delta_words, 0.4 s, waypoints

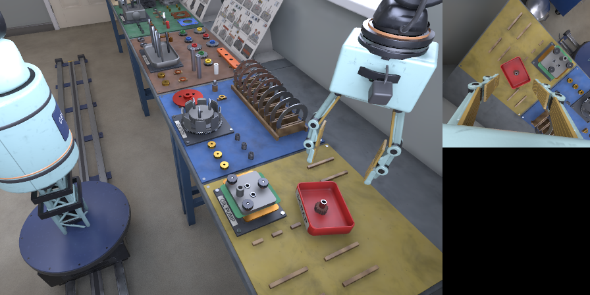R 240 407 387, 0 100 0, -86 0 51, 100. Camera 584, 0 69 72, 100 0 0

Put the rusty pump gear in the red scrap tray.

done
